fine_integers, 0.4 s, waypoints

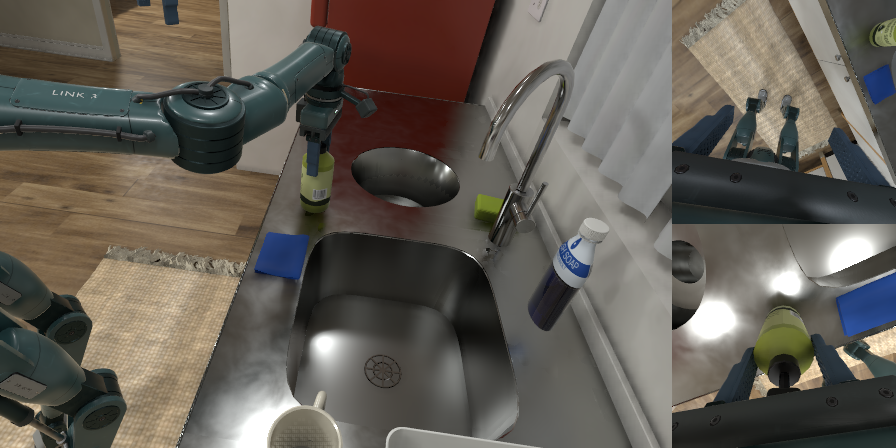R 597 -253 1027, -1 -1 -100, -82 -57 1, 61. L 417 -10 1253, 0 0 -100, 0 -100 0, 110. Camera 139 -800 1450, 54 56 -63, 77 -63 10
59716,-25325,102723,27762,-14462,-5,6116,41694,-973,125277,-31406,-13,2,11000

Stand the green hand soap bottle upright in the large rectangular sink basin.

59674,-25238,105209,27762,-14472,8,5529,41624,-948,125311,-31410,-12,-10,11000
